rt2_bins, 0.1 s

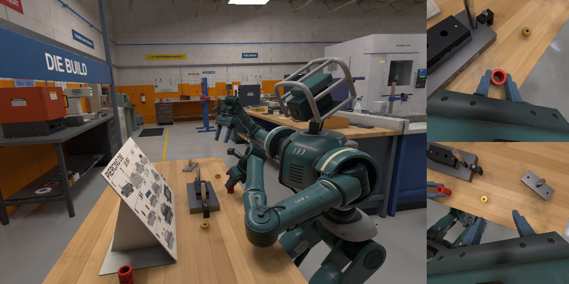R 320 -367 176, 35 20 -91, 52 -86 1, 62. L 336 -100 39, 32 -56 -76, -87 -50 0, 29. Base. Camera 548 807 445, -15 -96 -23, -99 17 -4

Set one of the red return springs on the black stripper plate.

0 128 128 128 128 128 128 112 129 128 134 128 128 128 255 128 128 128
